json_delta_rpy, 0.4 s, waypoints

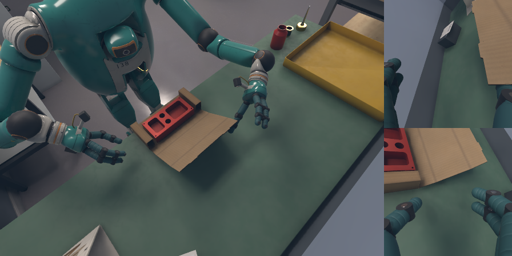R 422 -271 134, 57 55 -61, 82 -35 45, 71, tips 0 -47 145, 12 42 147, -12 42 147. L 659 38 143, 39 -89 -23, -56 -3 -83, 126, tips 0 80 144, 12 -74 146, -12 -74 146. Base. Camera 812 -307 716, -40 35 -85, 72 69 -6

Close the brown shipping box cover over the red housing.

{"right": {"position": {"x": 0.3, "y": 0.3, "z": -0.1}, "rotation": {"roll": 0.4, "pitch": 0.4, "yaw": -0.1}, "grip": 0.38, "thumb": {"thumb_x": 0.0, "thumb_y": 14.0, "thumb_z": 0.0}, "index": {"index_x": 0.0, "index_y": -11.9, "index_z": 0.0}, "middle": {"middle_x": 0.0, "middle_y": -12.0, "middle_z": 0.0}}, "left": {"position": {"x": -42.1, "y": -22.7, "z": 51.1}, "rotation": {"roll": -2.9, "pitch": 26.7, "yaw": -7.0}, "thumb": {"thumb_x": 0.0, "thumb_y": -4.5, "thumb_z": 1.3}, "index": {"index_x": 0.0, "index_y": 0.1, "index_z": 0.1}, "middle": {"middle_x": 0.0, "middle_y": 0.1, "middle_z": 0.1}}, "base": {"forward": 0.2, "left": -0.1, "turn_left": 0.0}}
